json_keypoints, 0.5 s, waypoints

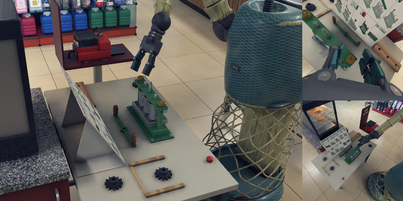R 668 -128 219, 56 19 -81, 34 -94 2, 52. Base. Camera 1486 1158 969, -48 -71 -51, -84 55 4
{"arm": {"points": [600.7, -151.1, 315.9, 655.6, -94.4, 218.6, 680.3, -162.2, 219.8]}, "base": [0.0, 0.0, 0.000]}

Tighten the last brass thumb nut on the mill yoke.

{"arm": {"points": [630.1, -168.4, 326.7, 638.9, -104.5, 219.2, 693.6, -151.6, 219.9]}}
